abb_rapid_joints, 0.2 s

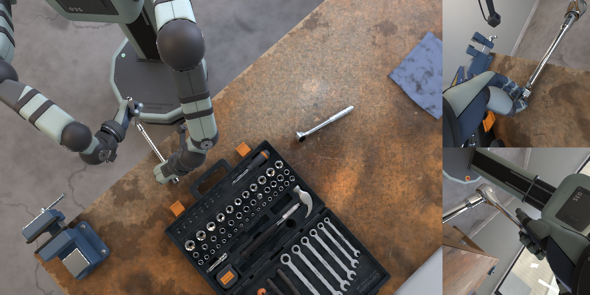R joints 98 -7 77 59 61 -75 123, 373 162 91, -28 84 -46, -91 -39 -15, 0, tips 54 81 66, 19 37 49, 4 36 44, -10 35 39. L joints 129 13 -10 93 -36 -20 -63, 540 217 16, 2 6 -100, -45 89 4, 15, tips 12 -26 104, 18 -54 105, 2 -53 105, -11 -50 102. Torso joints 725. Camera 568 378 984, -11 -1 -99, -6 100 0
T_ROB_R: MoveAbsJ [97.6,-6.9,77.2,59.4,61.1,-75.0,122.9], vmax, fine, tool0;
T_ROB_R: g_MoveTo 0.0;
T_ROB_R: Set_thumb [53.7,80.9,66.2];
T_ROB_R: Set_index [18.9,36.6,49.0];
T_ROB_R: Set_middle [4.3,35.7,43.8];
T_ROB_R: Set_ring [-10.1,34.6,39.0];
T_ROB_L: MoveAbsJ [128.5,13.2,-10.4,92.8,-36.2,-20.4,-63.5], vmax, fine, tool0;
T_ROB_L: g_MoveTo 15.2;
T_ROB_L: Set_thumb [11.9,-25.7,103.9];
T_ROB_L: Set_index [17.5,-54.5,104.8];
T_ROB_L: Set_middle [2.3,-52.7,105.1];
T_ROB_L: Set_ring [-11.0,-50.0,101.8];
Set_torso [724.8];

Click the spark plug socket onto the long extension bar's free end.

T_ROB_R: MoveAbsJ [98.0,-7.4,76.8,58.8,60.9,-75.3,123.0], vmax, fine, tool0;
T_ROB_R: Set_thumb [53.8,80.1,67.2];
T_ROB_R: Set_index [18.8,38.0,46.8];
T_ROB_R: Set_middle [4.0,38.5,44.1];
T_ROB_R: Set_ring [-10.1,36.8,39.4];
T_ROB_L: MoveAbsJ [128.4,13.3,-10.4,92.8,-36.2,-20.4,-63.5], vmax, fine, tool0;
T_ROB_L: g_MoveTo 0.5;
T_ROB_L: Set_thumb [12.8,-55.3,90.0];
T_ROB_L: Set_index [17.2,-37.3,97.8];
T_ROB_L: Set_middle [3.4,-42.2,100.3];
T_ROB_L: Set_ring [-10.4,-45.4,100.2];
